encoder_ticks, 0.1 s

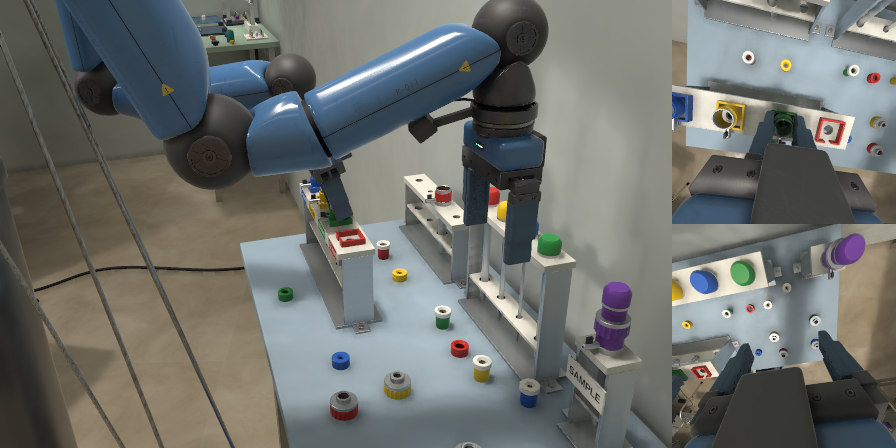R joints 8 16 97 0 -113 -8, 519 -276 248, 0 0 -100, 0 -100 0, 94. L joints -31 -7 106 -9 -85 31, 414 53 158, 29 0 -96, 0 -100 0, 29. Torso joints 835. Base. Camera 192 -887 584, 20 88 -43, 97 -24 -4
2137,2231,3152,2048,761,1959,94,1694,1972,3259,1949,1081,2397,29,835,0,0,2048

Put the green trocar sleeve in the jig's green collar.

2137,2232,3152,2048,761,1959,94,1694,1971,3260,1949,1081,2397,42,834,0,0,2048
